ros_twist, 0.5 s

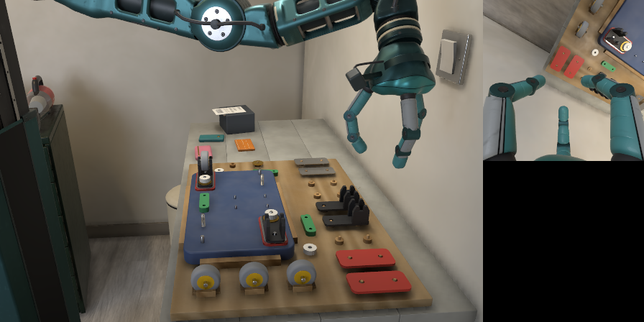R 673 -167 1081, 0 0 -100, -15 99 0, 65, tips 0 -41 152, 35 20 152, -35 20 152. Base. Camera 497 -789 1323, -8 91 -40, 100 8 -1

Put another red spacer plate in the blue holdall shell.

twist: {linear: {x: 0.001, y: 0.000, z: -0.082}, angular: {x: 0.00, y: 0.00, z: 0.00}}
gripper: {position: 0.065}
thumb: {thumb_x: 0.000, thumb_y: 0.000, thumb_z: 0.000}
index: {index_x: 0.000, index_y: 0.000, index_z: 0.000}
middle: {middle_x: 0.000, middle_y: 0.000, middle_z: 0.000}
cmd_vel: {linear: {x: 0.000, y: 0.000}, angular: {z: 0.000}}
